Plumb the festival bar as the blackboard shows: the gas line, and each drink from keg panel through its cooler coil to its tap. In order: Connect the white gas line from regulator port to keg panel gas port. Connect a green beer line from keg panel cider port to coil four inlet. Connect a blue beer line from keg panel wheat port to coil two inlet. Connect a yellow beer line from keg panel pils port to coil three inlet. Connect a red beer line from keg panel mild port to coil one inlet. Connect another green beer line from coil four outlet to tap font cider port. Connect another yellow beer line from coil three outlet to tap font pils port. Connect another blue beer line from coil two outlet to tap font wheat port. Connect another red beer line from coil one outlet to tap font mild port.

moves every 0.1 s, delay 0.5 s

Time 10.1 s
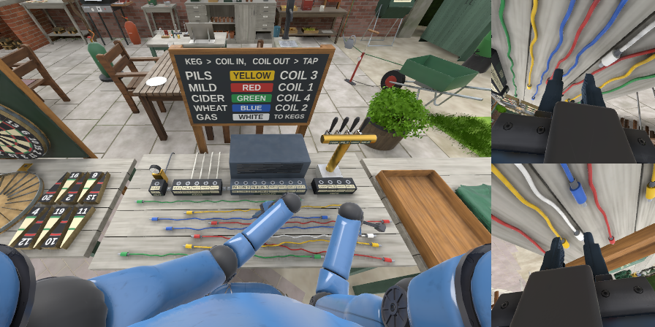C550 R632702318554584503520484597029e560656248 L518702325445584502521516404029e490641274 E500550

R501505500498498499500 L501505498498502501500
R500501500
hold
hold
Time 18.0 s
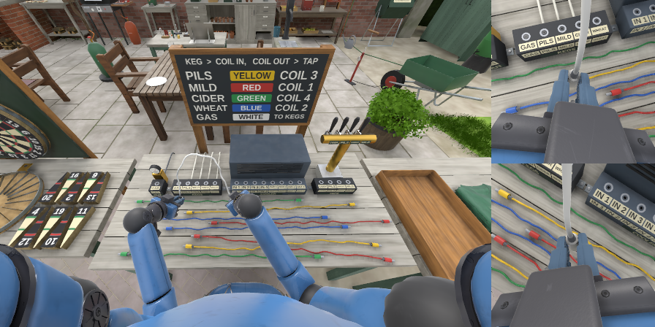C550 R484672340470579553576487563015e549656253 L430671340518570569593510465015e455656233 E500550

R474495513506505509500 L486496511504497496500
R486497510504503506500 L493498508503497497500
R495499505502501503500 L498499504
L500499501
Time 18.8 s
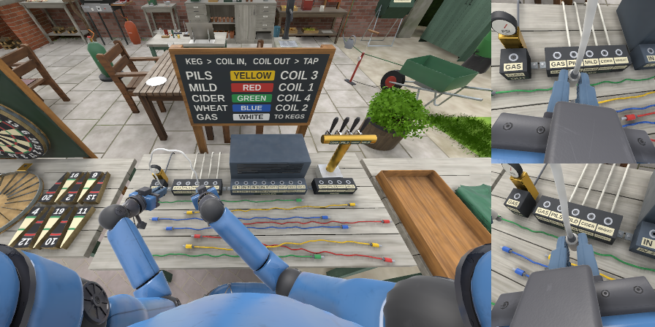C550 R454667349460561569587500550015e537652260 L413667349519560578597500476015e449656243 E500550

B501511500
B503523501
B505535502
B506544502
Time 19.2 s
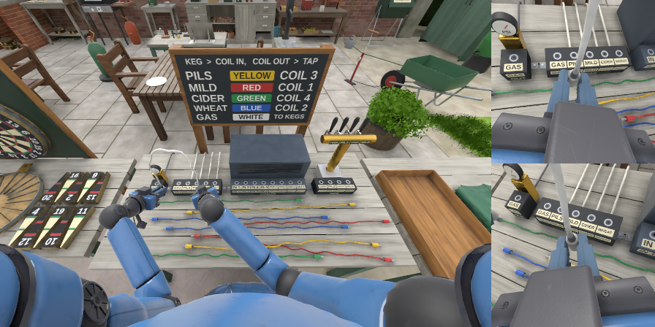C550 R454667349460560569587500550015e537652260 L413667349519560578597500476015e449656244 E500550

B507549502
B507549502
B506544501
B505536501
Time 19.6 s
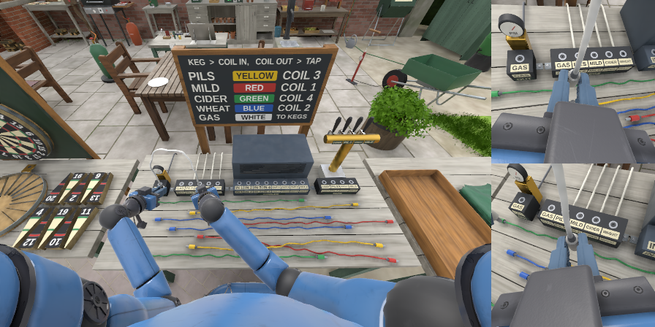C550 R453666350460560569587501550015e534652260 L412666349518560578597501476015e446656244 E500550

B504525501
B502513500
hold
hold
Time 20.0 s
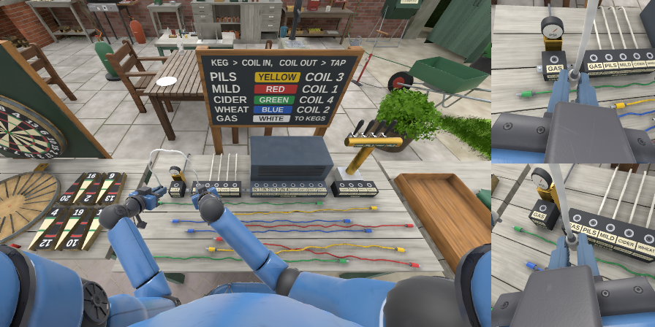C550 R455667349460561569587500550015e539652260 L414667349520560578597499476015e451656243 E500550

hold
hold
hold
hold
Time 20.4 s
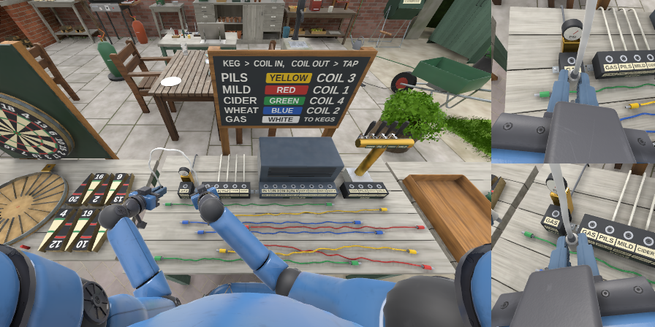C550 R454667349460561569587500550015e538652260 L414667349519560578597500476015e450656243 E500550

R497501510 L501501510 B500500500
R497501521 L506501521
R496505532 L510504531
R494510538 L510510538
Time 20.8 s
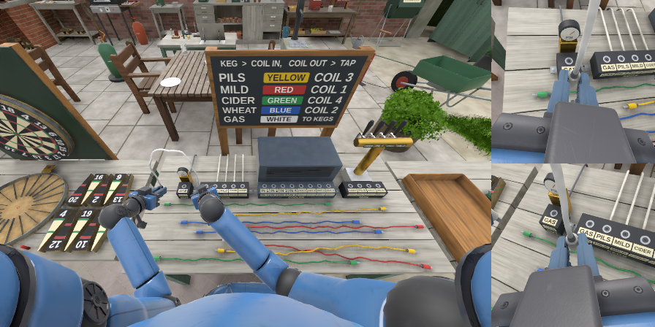C550 R454667349460560569587500550015e536652260 L413667349519560578597500476015e448656244 E500550

R493517538 L508518538
R493524535 L506525534500501500500
R495531528501501500500 L505531527
R498535520 L503535520
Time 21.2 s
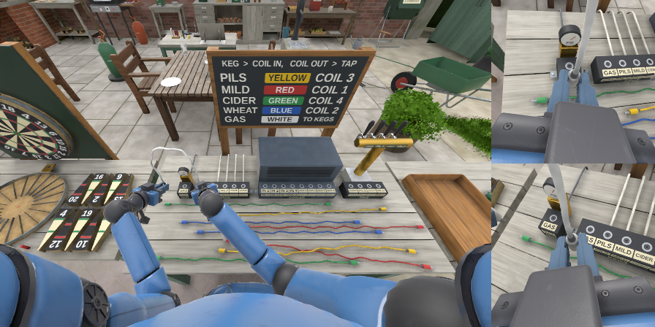C550 R452668358460560569587500550015e533650266 L415668358519560578597500476015e446656248 E500550

R500535512 L502535512500500500500
R500532506 L502532507
R500525502 L501526502
R501518500 L500517500
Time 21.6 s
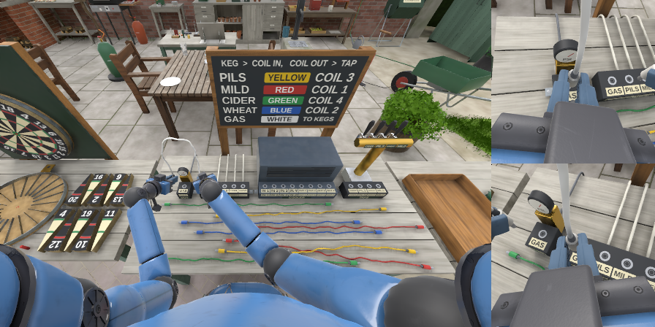C550 R449678373461560569587500549015e528645274 L419679372520560577597500475015e443655256 E500550

R500508500 L499508500
R500502500
hold
hold
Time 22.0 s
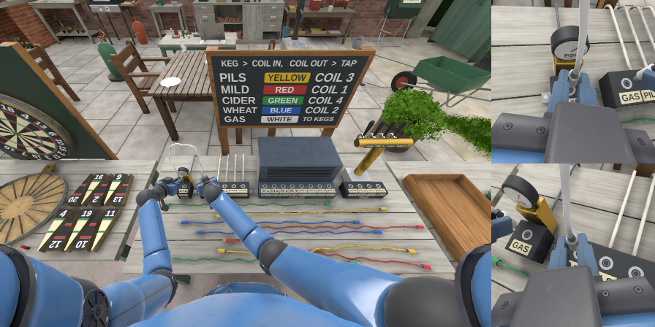C550 R449692377461560570587500549015e525643278 L419693377520560577597500475015e442654259 E500550

hold
L500500499
hold
hold
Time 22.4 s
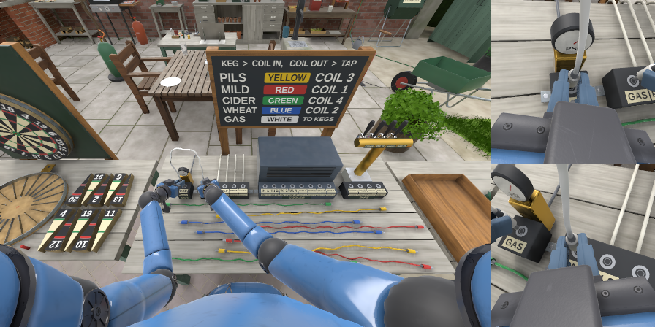C550 R449695377461560570587500549015e525642279 L419695377520560577597500475015e442654259 E500550

hold
R501502500 L502501500
R503505500 L503503500
R502504500501500501500 L502504500
L501503500
R500503499500500500500 L500504500
R500506499 L500506499
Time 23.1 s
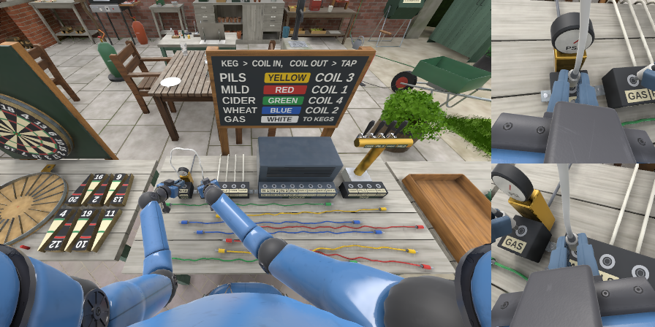C550 R449695377461560570587500549015e525642279 L419695377520560577597500475015e442654259 E500550

R500508500 L500509499
R500510500 L500511500
R500515499 L500515500
R500520499 L500519500
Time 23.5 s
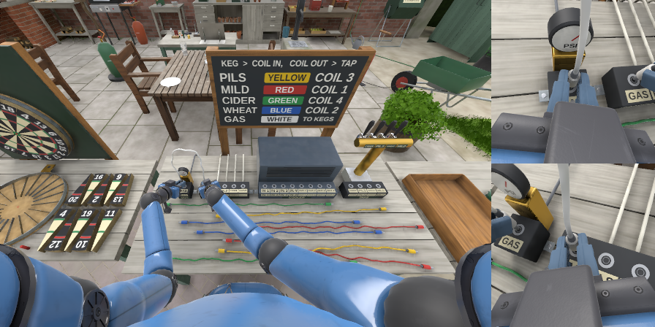C550 R450697377460559570587500549015e525642279 L420697377520560577597500475015e442654259 E500550

R500521500 L500521500
R500524500 L501522500
R500521500 L501521500
R501519500 L501520500
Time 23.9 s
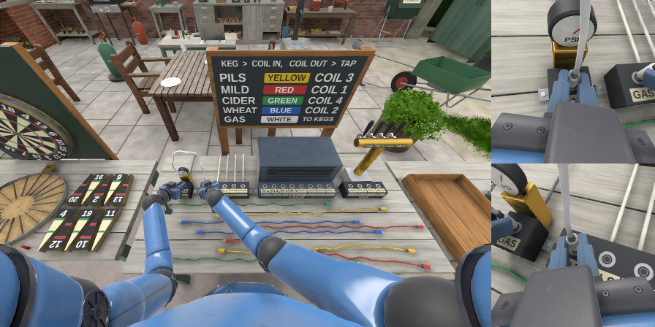C550 R449700378460558571587500549015e524641281 L419700378520559578597500475015e441654261 E500550

R501513500 L501513500
R500506500 L501506500
R500501500 L501502500
R500498500 L500498500
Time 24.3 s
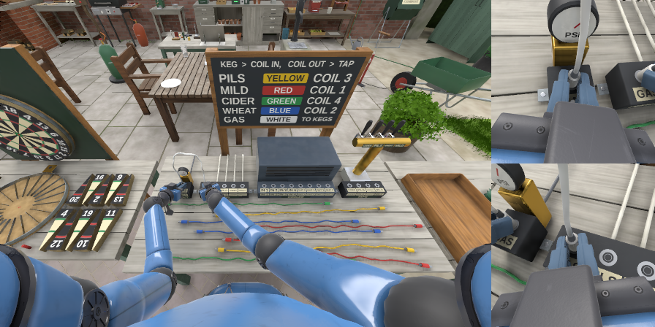C550 R448702380459555572587500549015e521640284 L418702380520556580597501476015e440654263 E500550

hold
R500497500
hold
hold
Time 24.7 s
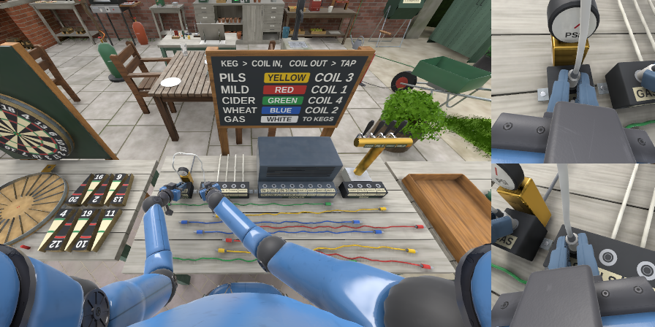C550 R450701377460559571587500549015e524642280 L419701377520559578597500475015e442654259 E500550

R500497500500500500514 L500498500500500500514
hold
hold
hold
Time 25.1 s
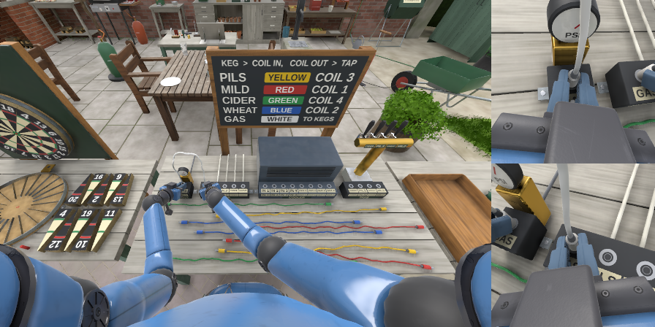C550 R450701377460560570587500549015e524642279 L420701377520560577597500475015e442654259 E500550

hold
R500502499
R504499494 L499499493
R510495484 L496495482
R518493476499499498500 L494492473498502503500
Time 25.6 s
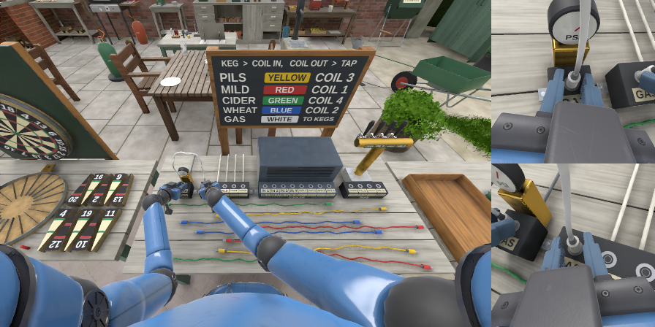C550 R450700377460560570587500549029e524641280 L420701377520560577597500475029e442654260 E500550

R525492473497496493500 L494491470495505507500
R531493474494494489500 L495493472493508510500
R534496478492492487500 L495496477491509512500
R537498483492492486500 L495498481490510513500
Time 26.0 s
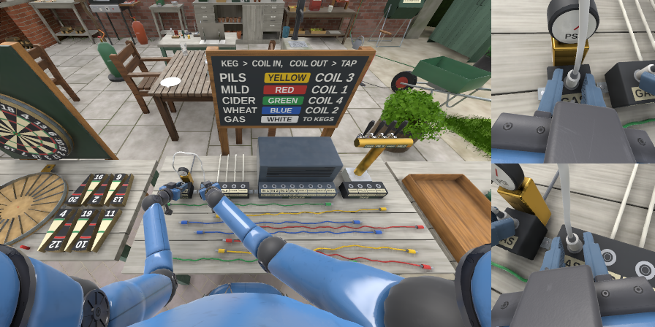C550 R451700375460560570587500549029e528644275 L419701374520560577597500475029e443655256 E500550

R541499486492492486500 L496498485490510513500
R546499487492492486500 L497499486489510512500
R550499487492492486500 L498499487489510512500
R553500488492492486500 L498499489490509513500
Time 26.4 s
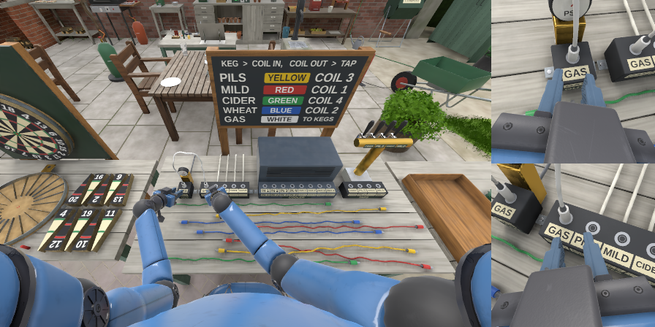C550 R463697364464569563583493555029e537651267 L416697363519568570594508466029e444656252 E500550

R555501491491492486500 L498500490491509513500
R556502493491492486500 L498500492491510512500
R557502494492493486500 L498501494490510512500
R558502495493493486500 L498502495490509512500
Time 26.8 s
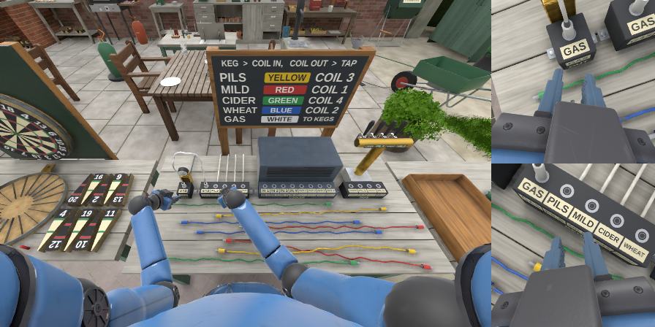C550 R482696357472582550573484567029e545653262 L415696355514582556585519450029e444656253 E500550

R558502495493493487500 L498502495491508512500
R558502496492493487500 L498501496491509511500
R558502498492493486500 L498501497491509511500
R558502499493493486500 L498502499491509512500
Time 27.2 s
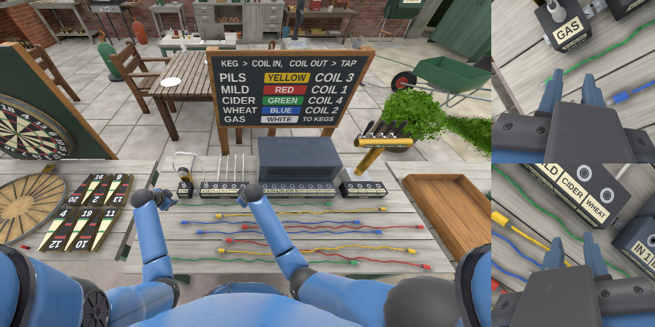C550 R506696353485592536560479577029e549654261 L414696351505591542572526435029e444655256 E500550

R558503500493493487500 L498503499491509512500
R559504501492493487500 L498503500491509511500
R559504501492493486500 L498503501491509512500
R558504502492493485500 L498504502491509512500
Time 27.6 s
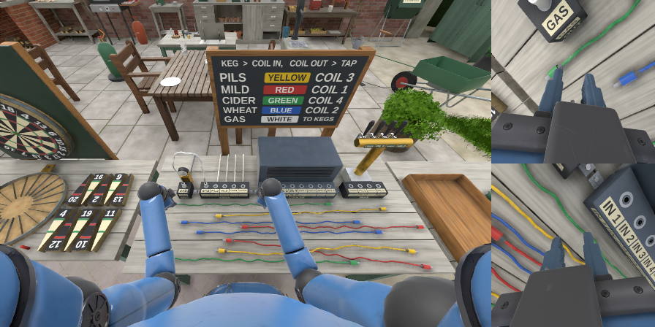C550 R531697351500597525547478586029e553654261 L413697350493596529557527422029e444655259 E500550

R558504503492492485500 L498505503490509512500
R556505505492492486500 L497505504490509513500
R553506506492492486500 L497506505491510513500
R549506507493492485500 L498506506491510512500
